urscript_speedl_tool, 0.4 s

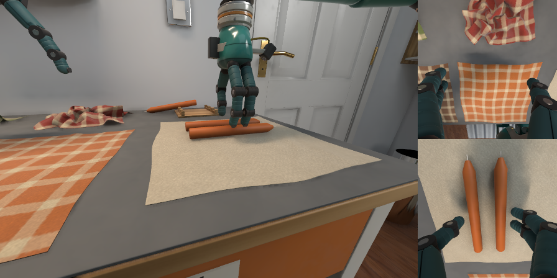R 44 57 312, -1 100 1, 26 1 -97, 76, tips 0 -47 145, 12 46 146, -12 46 147. L -337 -34 282, 0 100 0, 98 0 21, 126, tips 0 75 145, 12 -74 147, -12 -74 147. Base. Head -12 20. Camera 275, 0 34 94, 100 0 0

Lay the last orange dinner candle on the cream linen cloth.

speedl(in_tool([0.000, 0.001, 0.041, 0.00, 0.00, 0.00]), a=5) # right
rq_move(101) # right
set_thumb([0.000, 0.000, 0.000]) # right
set_index([0.000, 0.000, 0.000]) # right
set_middle([0.000, 0.000, 0.000]) # right
speedl(in_tool([0.000, 0.000, 0.000, 0.00, 0.00, 0.00]), a=5) # left
rq_move(0) # left
set_thumb([0.000, 0.000, 0.000]) # left
set_index([0.000, 0.000, 0.000]) # left
set_middle([0.000, 0.000, 0.000]) # left
set_base([0.000, 0.000, 0.000])
set_head([0.00, 0.00])
